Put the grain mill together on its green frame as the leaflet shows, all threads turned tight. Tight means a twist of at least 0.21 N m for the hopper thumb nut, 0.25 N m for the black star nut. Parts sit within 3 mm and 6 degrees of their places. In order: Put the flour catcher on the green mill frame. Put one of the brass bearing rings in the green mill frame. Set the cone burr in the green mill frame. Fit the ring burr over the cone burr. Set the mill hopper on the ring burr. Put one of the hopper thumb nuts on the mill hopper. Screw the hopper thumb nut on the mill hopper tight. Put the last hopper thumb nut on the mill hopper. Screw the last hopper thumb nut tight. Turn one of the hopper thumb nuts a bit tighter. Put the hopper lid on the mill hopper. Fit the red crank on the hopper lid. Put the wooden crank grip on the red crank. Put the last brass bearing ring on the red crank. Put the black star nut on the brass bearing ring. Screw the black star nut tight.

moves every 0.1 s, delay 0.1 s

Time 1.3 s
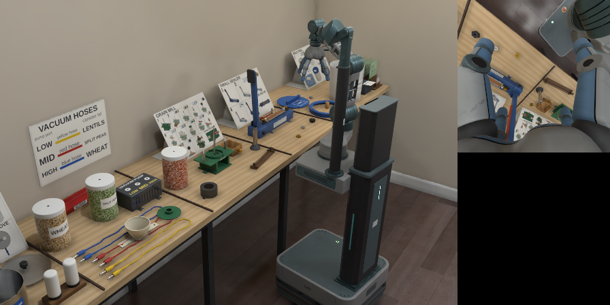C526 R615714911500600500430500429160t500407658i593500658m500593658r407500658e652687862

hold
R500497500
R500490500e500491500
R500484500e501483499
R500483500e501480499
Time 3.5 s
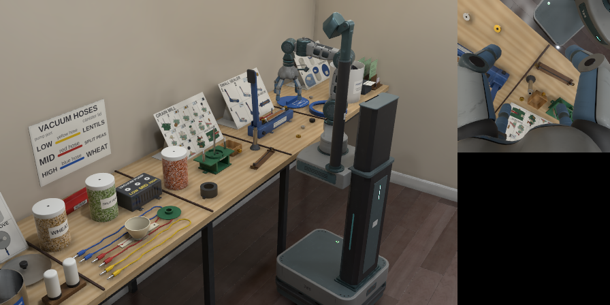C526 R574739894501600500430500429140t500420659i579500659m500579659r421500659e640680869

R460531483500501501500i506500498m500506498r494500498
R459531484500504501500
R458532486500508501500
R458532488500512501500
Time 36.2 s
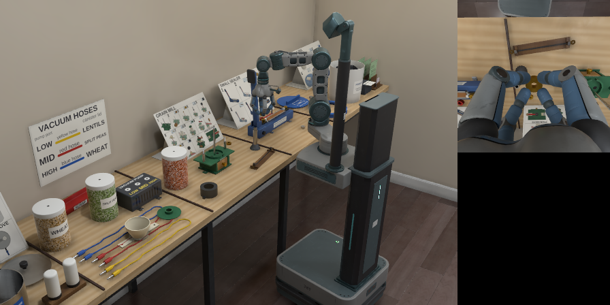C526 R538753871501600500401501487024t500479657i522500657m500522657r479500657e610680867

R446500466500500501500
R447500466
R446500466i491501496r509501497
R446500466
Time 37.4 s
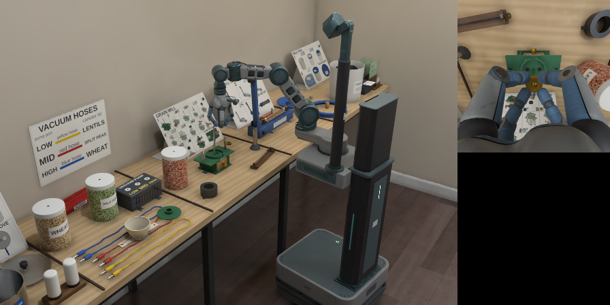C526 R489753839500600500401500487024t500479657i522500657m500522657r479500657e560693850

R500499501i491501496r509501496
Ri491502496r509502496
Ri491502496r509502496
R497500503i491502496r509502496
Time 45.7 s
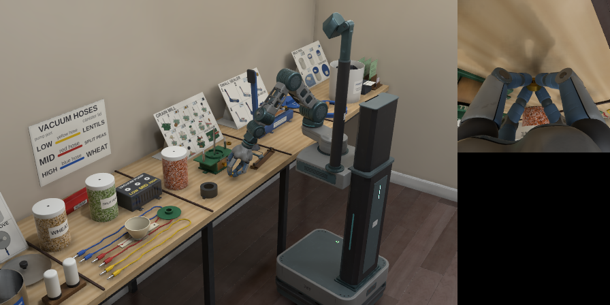C526 R503811812455589495446468422015t500483657i517500657m500517657r484500657e572698838

Ri488499494m499488495r514499493
R500500500i488499494m499488495r514499493
Ri488499494m499488495r514499493
Ri488499494m499488494r514499493
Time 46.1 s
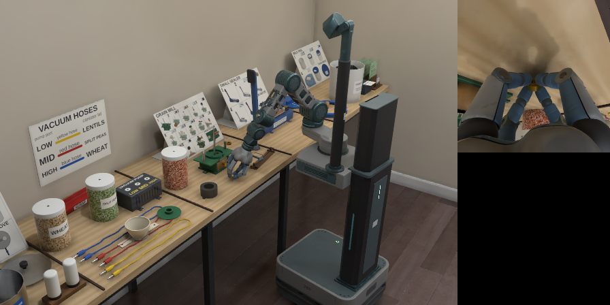C526 R502813812455589495446468422015t500483657i517500657m500517657r484500657e571699838

Rt500504498i494499497m499494497r507499496
Rt500500501i499500500m500500499r501500500
Rt500498500i502500500m500502500r498500500
Rt500496500i504500500m500504500r496500500
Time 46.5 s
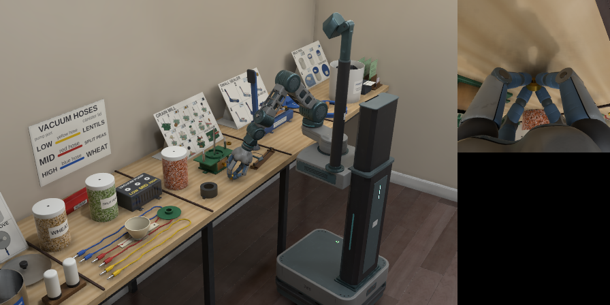C526 R502813812455589495446468422018t500481658i518500658m500519657r482500658e571699838

Rt500497499
hold
Rm500502500r497500500
Ri501500500
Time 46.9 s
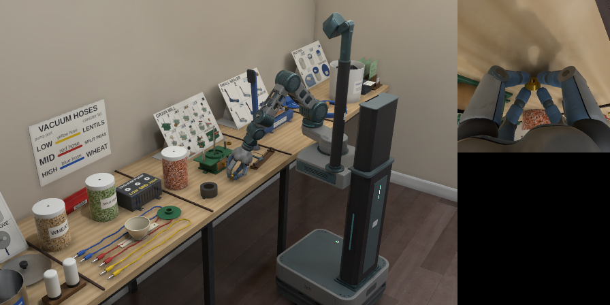C526 R502813812455589495446468422024t500478657i521500657m500522657r479500658e571699838

Rt500496501i504500500m500504500r495500500
R500499500
R500498500t500494501i506500500m500506500r494500500
Rt500496500i505500500
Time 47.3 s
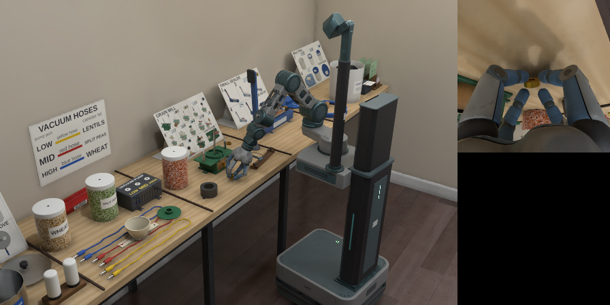C526 R502812812455589495446468422033t500474658i525500657m500526657r474500658e571699838

R500498501t500494500i507500500m500506500r494500500
R500498500i505500500
R500498500t500494500i506500500m500506500r494500500
R500498500
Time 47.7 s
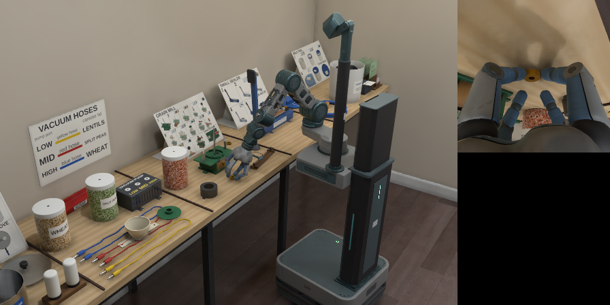C526 R502812812455589495446468422045t500468658i532500657m500532657r468500658e572698838

R500498500t500495500i505500500m500506500r495500500
R500498500i504500500r496500500
R500498500
hold
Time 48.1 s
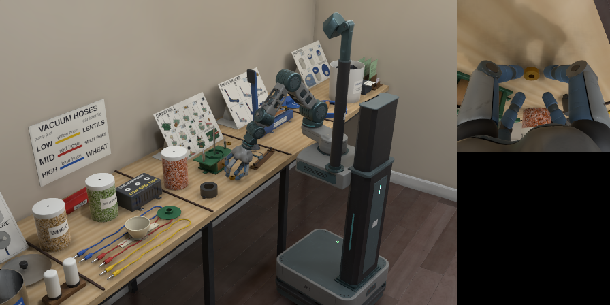C526 R502811812455589495446468422055t500463658i537500657m500537658r463500658e572698839

R501495500
R501489500
R500483500500500498500
R500479501501500495500
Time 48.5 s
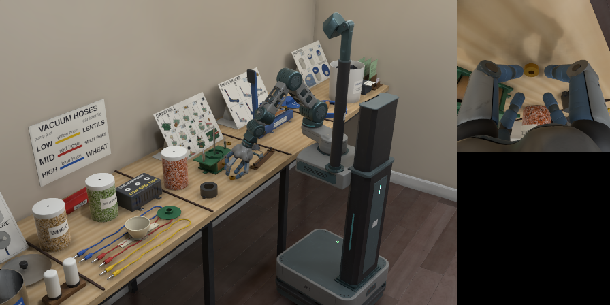C526 R503807812456590495445469422056t500463658i537500657m500537658r462500658e574696840

R500479500501500490500t500506500i495500500m500495500r506500500
R500482500502500485500
R500486501502500482500m500495500
R501488500502500481500t500502499m500497499r503500499
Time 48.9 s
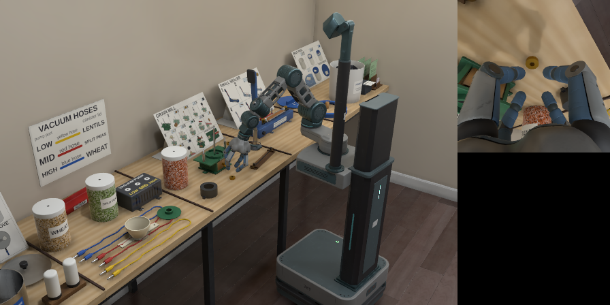C526 R503799813474597497441482422046t500468658i533500657m500533657r468500658e572694842

R501488500502500482500t500505498i493500498m500493498r508500497
R501488500502500482500t500501500i498500500m500499500r501500500
R500491501502500486500t500499501
R500496501501500492500t500498501m500502501
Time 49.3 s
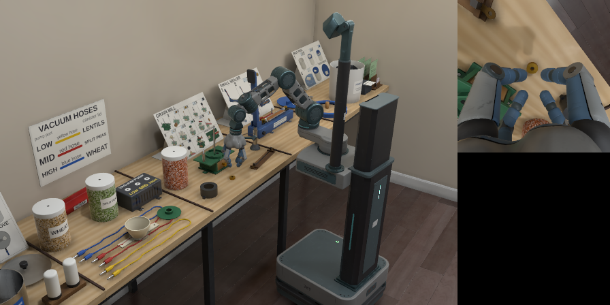C526 R504794813498600500438499421041t500470657i530500657m500530657r471500657e564696840

hold
hold
hold
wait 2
R499509500500514501500
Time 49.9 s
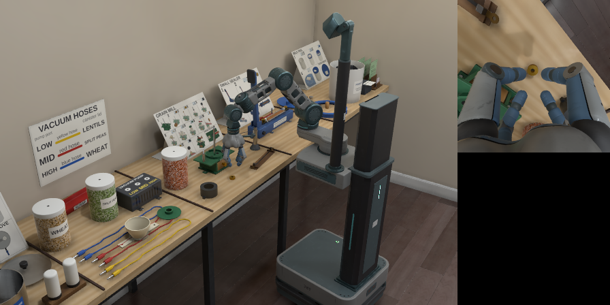C526 R504794813501600500438501421042t500469658i531500657m500531657r469500657e563696840

R498517501500529501500
R498521501500536500500
R498520501500536500500
R498520501500536500500
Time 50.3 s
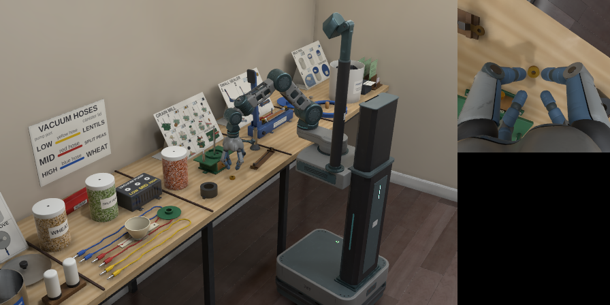C526 R504801813500600500412500452042t500469658i531500657m500531657r469500657e559699838

R497521501500535501500
R498523501500528501500
R499523500500520500500e493512498
R500520500500511500500
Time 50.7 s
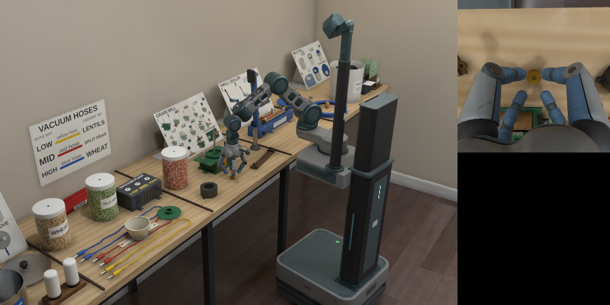C526 R503810813500600501400500495042t500469658i531500657m500531657r469500657e555703837

R500515500
R500508500
hold
hold
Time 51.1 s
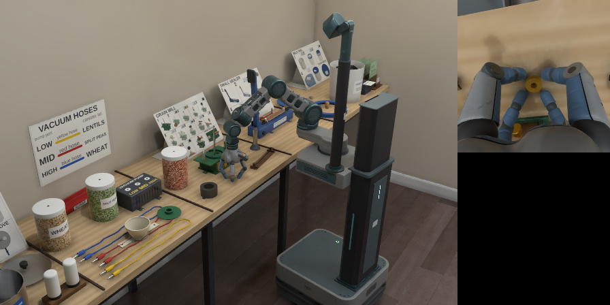C526 R503815813500600501400500501042t500469657i530500657m500531657r469500657e554705836

Rt500505500i496500500m500496500r505500500
hold
Rm500496500r505500500
Rt500505500i496500500m500496500r505500500
Rt500505500i496500500m500496500r505500500
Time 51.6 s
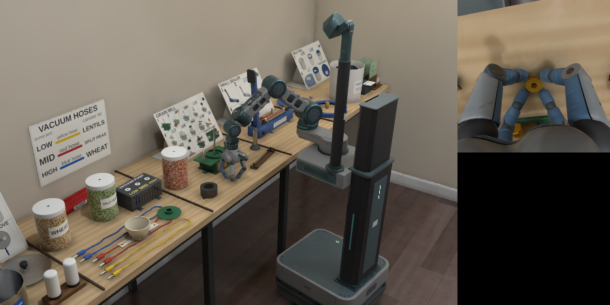C526 R503815813500600501400500501034t500474657i527500657m500527657r473500658e554705836

Rt500505500i496500500m500496500r505500500
Rt500505500i496500500m500496500r505500500
Rt500501500i496500500m500498500r505500500
Rt500501499i498500499m500498499r503500499
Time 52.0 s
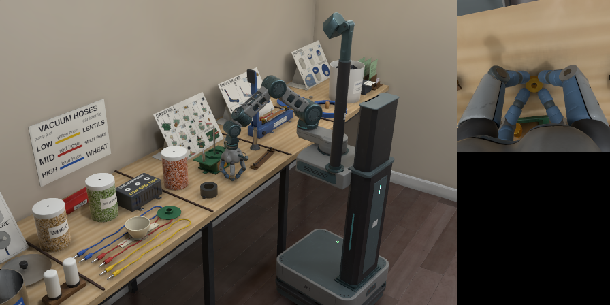C526 R503815813500600501400500502027t500478658i523500657m500524658r477500658e554705836

Rt500504498i494500497m500493497r507500496
Rt500508496i490500495m500489495r511500494
Rt500507497
hold
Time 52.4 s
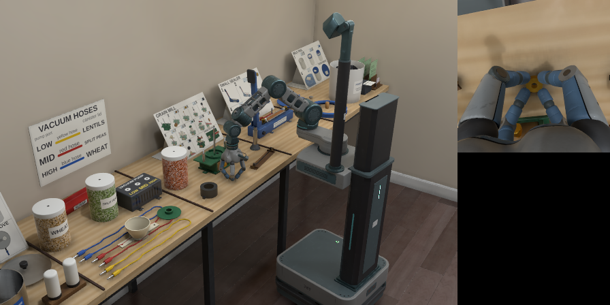C526 R503815813500600501400500502025t500479657i522500657m500523657r478500657e554705836

Rr510500496
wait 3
R501501500
R501500500
R500499500
hold
R500498500
hold
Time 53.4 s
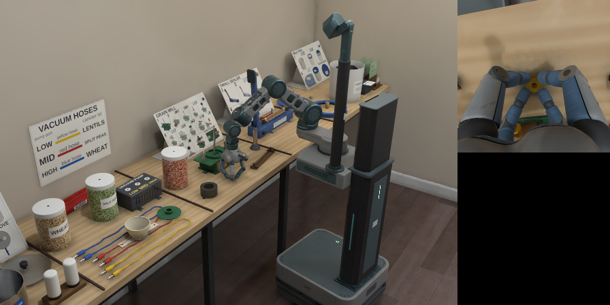C526 R502815813500600501400500501025t500479657i522500657m500523657r479500657e554705836

R501497500
R500496500
R500493500
R500486500
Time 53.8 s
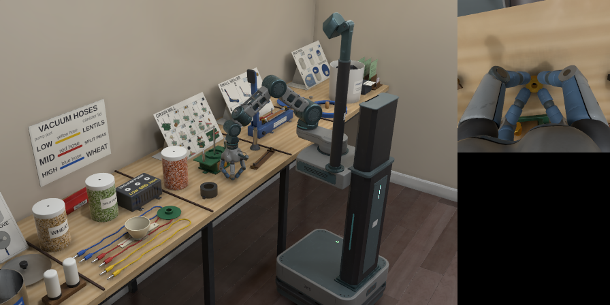C526 R503814813500600501400500501024t500479657i522500657m500523657r479500657e555704836

R500478500
R500467501
R498457504
R494450512500498500500
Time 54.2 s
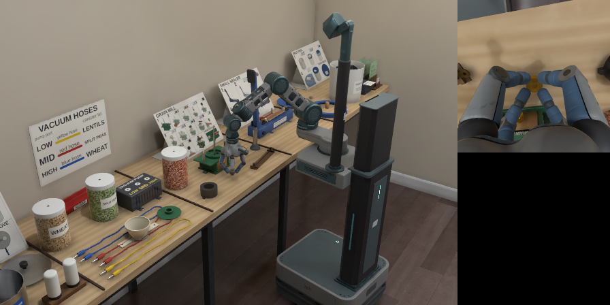C526 R502802814500600501400500501024t500479657i522500657m500523657r479500657e560698839

R489447520500496500500
R485447526500496500500
R484448530500495499500
R484449531500495499500
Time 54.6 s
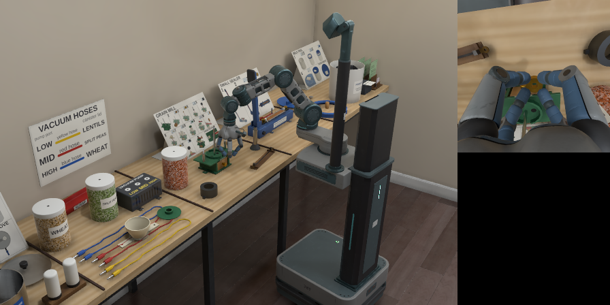C526 R498780822499600500400499496024t500479657i522500657m500523657r479500657e563693845

R484450531500495500500
R485454528501496500500
R487460524501496500500
R489470518500497500500
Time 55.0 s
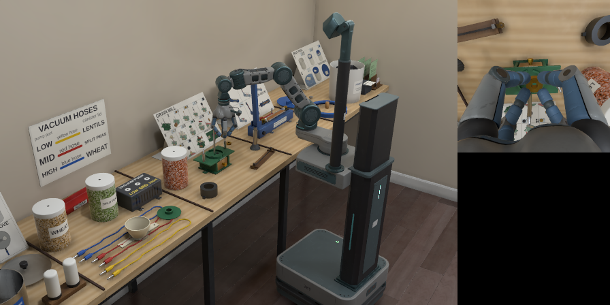C526 R492760835500600500401500489024t500479657i522500657m500523657r479500657e562692848

R492478514500498500500
R496488508
hold
hold
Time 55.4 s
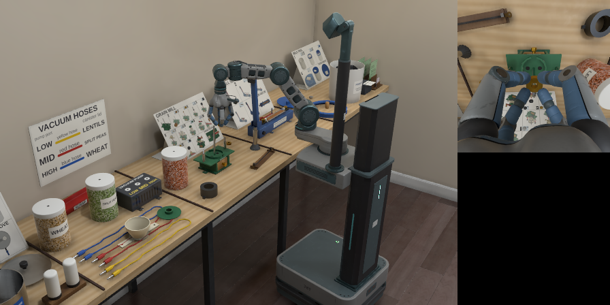C526 R489752840500600500401500487024t500479657i522500657m500523657r479500657e560693849

hold
R500500500500499500500
R499500501
R494502505
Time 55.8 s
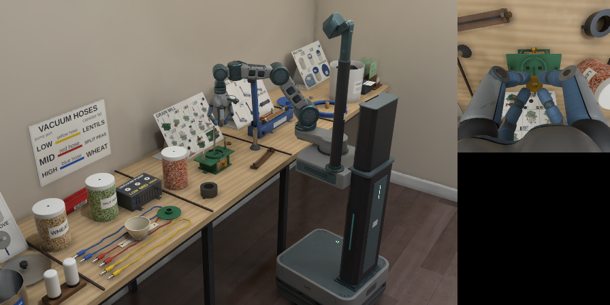C526 R489752840500600500401500486024t500479657i522500657m500523657r479500657e560693849

R488503509
R485503511
R485503512
R486503511e485506495
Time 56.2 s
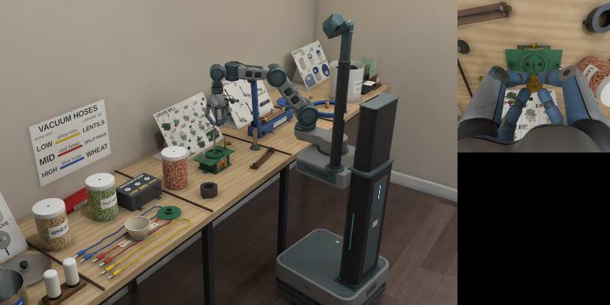C526 R484753843500600500401500486024t500479657i522500657m500523657r479500657e555696849

R488503510e488505494
R493502505e494502496
hold
hold
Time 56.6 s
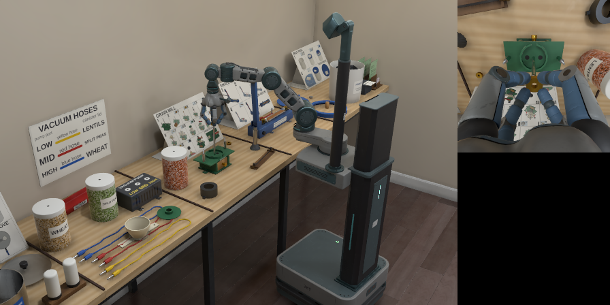C526 R479754847500600500401500486024t500479657i522500657m500523657r479500657e551698848

hold
hold
R500501500
R500503500
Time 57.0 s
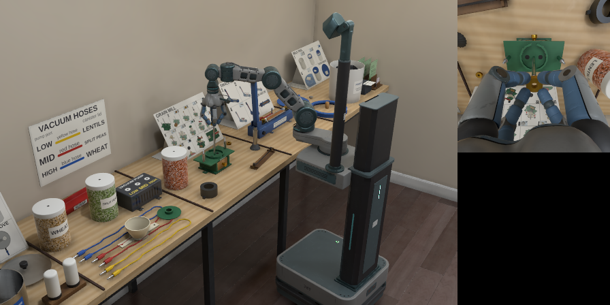C526 R480754847500600500401500486024t500479657i522500657m500523657r479500657e551697848

R500505500
R500505500
R500505500
R500505500
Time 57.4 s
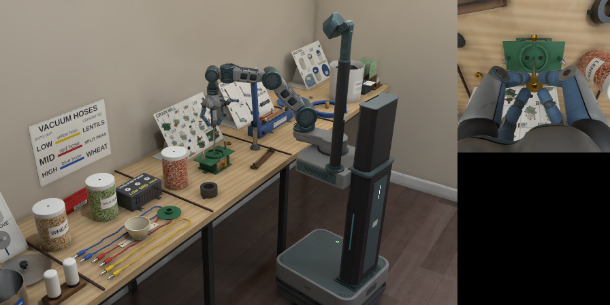C526 R480756847500600500401500486024t500479657i522500657m500523657r479500657e552698849

R501505500
R501505501
R500505500t500505498i490501496m501489495r510501496
R499505500
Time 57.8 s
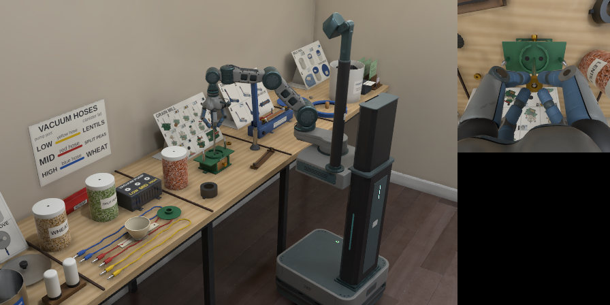C526 R480759847500600500401500486024t500479657i522500657m500523657r479500657e552698850

R500505500
R501505501e500497499
R501505501e499497499
R500499500e499502501
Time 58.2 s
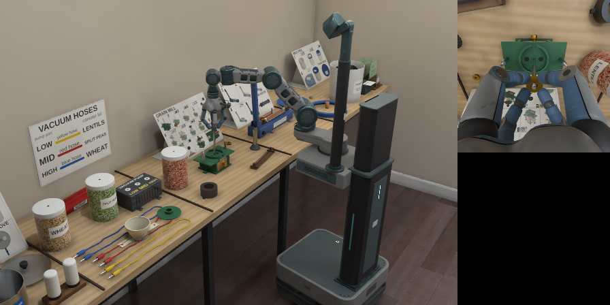C526 R480760847499600500401499486024t500479657i522500657m500523657r479500657e552698850

R500499500
hold
hold
Ri490501496m501490496r509501496
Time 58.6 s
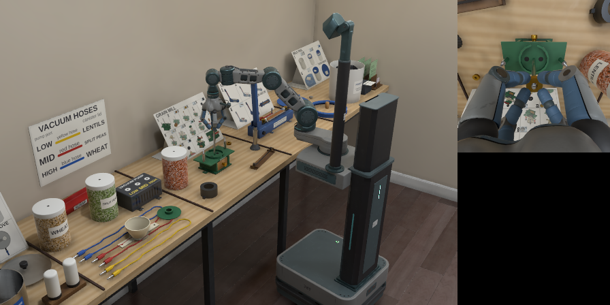C526 R480760846500600500401500486024t500479657i522500657m500523657r479500657e552699850

hold
R500500501
R500500502
R499501502500501499500
R499501500
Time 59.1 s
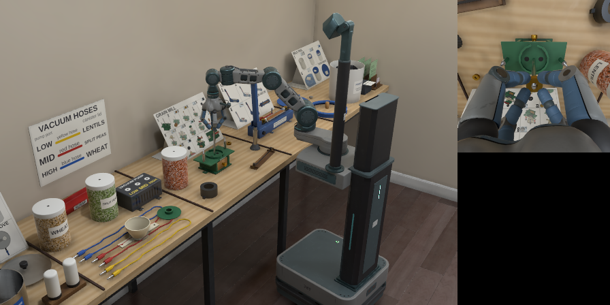C526 R480760847500600500401500486024t500479657i522500657m500523657r479500657e551699850

R500502498i490501495m501490495r509501495
Ri490501495m501490495r510501495
R501501498i490501496m501490496r510501496
R502501498
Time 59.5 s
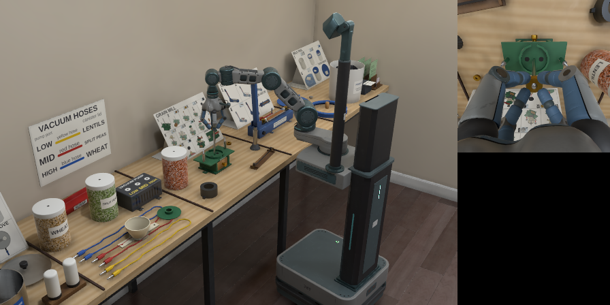C526 R480760847500600500401500487024t500479657i522500656m500523656r479500657e551699850

R502501499
R502501501i490501495m501490495r510501496
R501500502i490501495m501490495r510501495
R500500502i490501495m501490495r510501495
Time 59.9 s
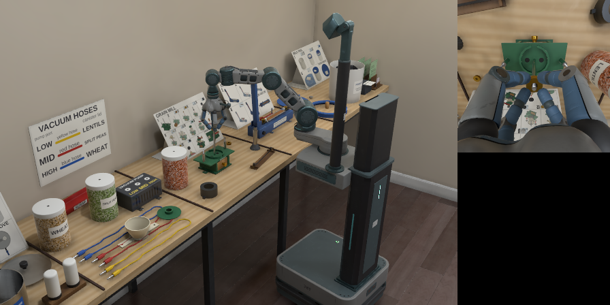C526 R480761847501600500401501487024t500479657i522500657m500523657r479500657e552699850

R499500502i490501496m501490496r509501496
R499501501i490501495m501490496r509501496
R500501499i490501495m501490496r509501496
Ri490501495m501490496r509501496
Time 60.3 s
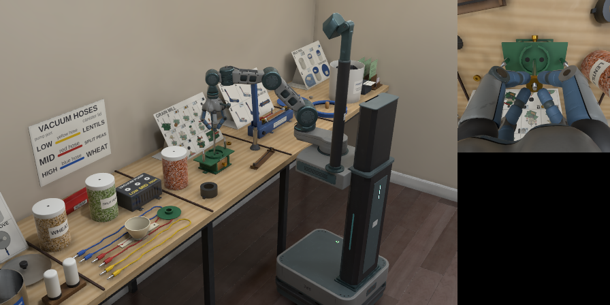C526 R480761847501600500401501487024t500479657i522500656m500523657r479500657e551699850

Ri490501496m501490496r509501497
Ri490501496m501490496r509501496
Ri490501496m501490496r509501496
R500501500i490501496m501490496r509501496
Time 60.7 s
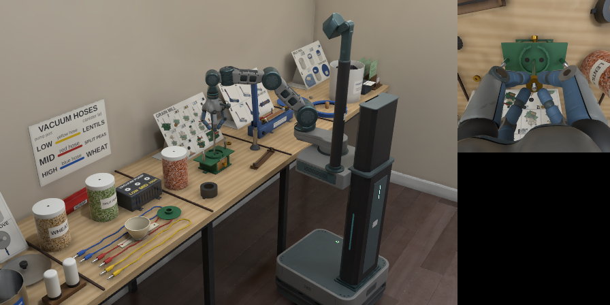C526 R480761847501600500401501487024t500479657i522500656m500523657r479500657e552699850

R500511500i490501496m501490496r509501496
R500524500i490501496m501490496r509501496
R500532501500500501500i490501496m501490496r509501496
R500534500i490501496m501490496r509501496
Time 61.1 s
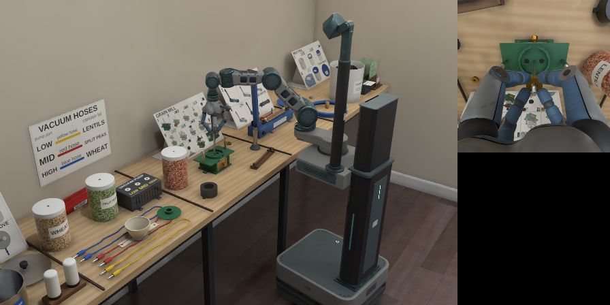C526 R480768847501600500401501487024t500479657i522500657m500523657r479500657e551700851

R500530500i490501496m501490496r509501496
R500525500t500503499i493501497m500495498
R500519500t500503499i497500499m500498499r504500498
R501513501r503500499
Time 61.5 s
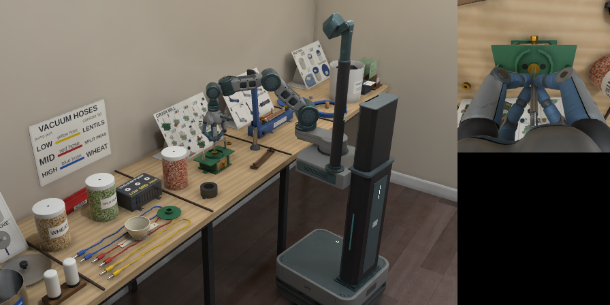C526 R480780847500600500401500487011t500484655i514500653m500514653r487500654e550702851

R501507501m500498499
Rm500498500
R500500500t500501500
hold
Rt500496501i502500501m500503501r497500501
Rt500489502i510500502m500511502r488500503
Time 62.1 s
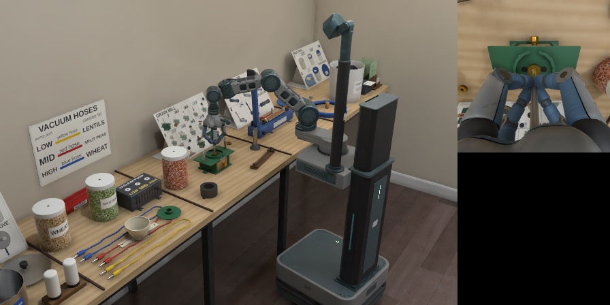C526 R480782847500600500401500487009t500486655i514500654m500514654r487500654e550702851

Rt500484503i516500504m500516504r482500504
Rt500487502i514500503m500514503
hold
hold
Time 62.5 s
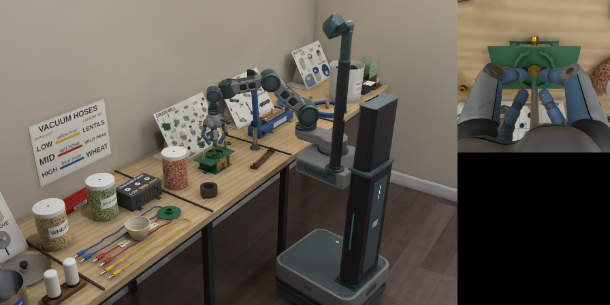C526 R480782847500600500401500487040t500470657i529500657m500529657r471500657e550702851

Ri502500500m500502500r498500500
R500498500
R500490500
R500480500
R501468500
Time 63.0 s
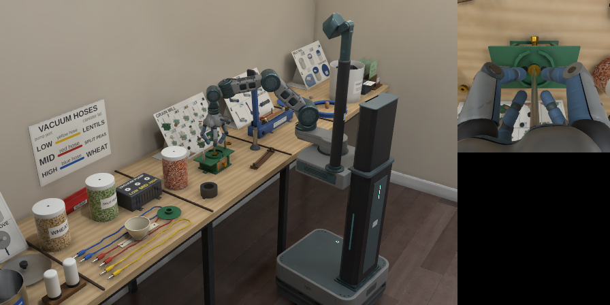C526 R480780847500600500401500487043t500469657i531500657m500531658r469500657e551701851

R501460501t500498500i502500500m500502500r499500500
R502451502
R506449506i501500500r499500500
R519464517
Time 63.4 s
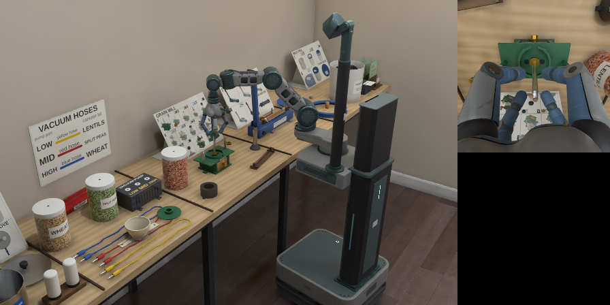C526 R480762847499600500401499487046t500467657i532500657m500532658r468500658e553697851

R533486530
R541506539
R541517539
R540522537
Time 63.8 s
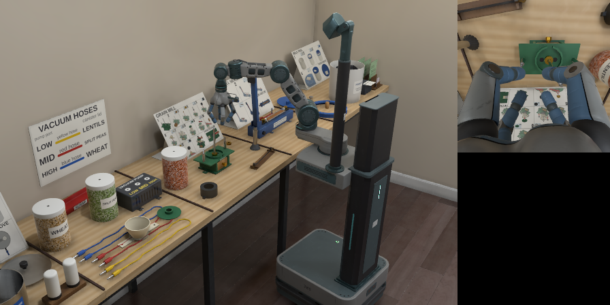C526 R494758860499600500401499487046t500467657i532500657m500533658r468500658e568690859

R541522537
R542522538
R541522538
R540522538
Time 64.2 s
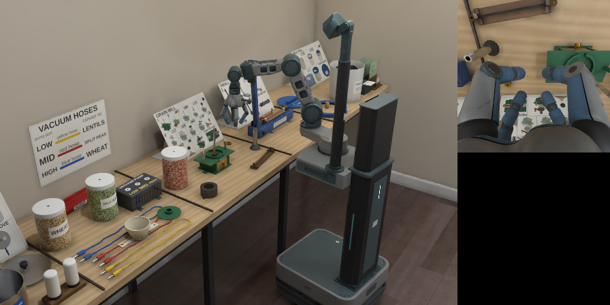C526 R511767876499600500401499487046t500467657i532500657m500533658r468500658e583686867

R540522537e528498519
R540521536
R538519535
R531516529
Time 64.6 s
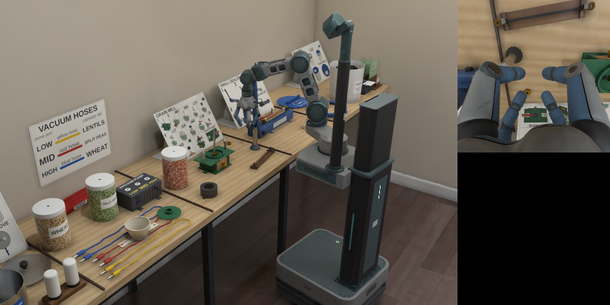C526 R528776892499600500401499487046t500467657i532500657m500533658r468500658e594685875

R524513522
R514508512500500499500
R505503504
hold
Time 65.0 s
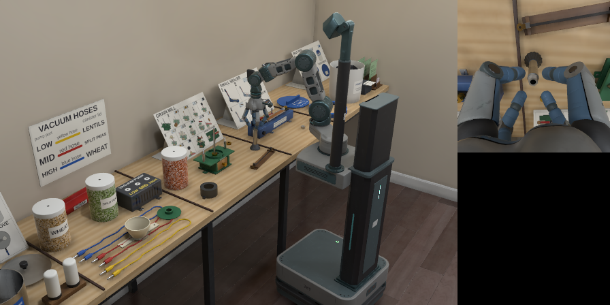C526 R536781899500600500401500486046t500467657i532500657m500533658r468500658e597685877

hold
hold
R499512500
R499524500
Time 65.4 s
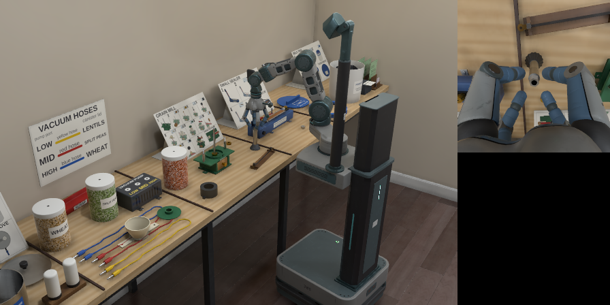C526 R536781899500600500401500487046t500467657i532500657m500533658r468500658e597685877

R499532500
R500532500
R500528500
R500523500
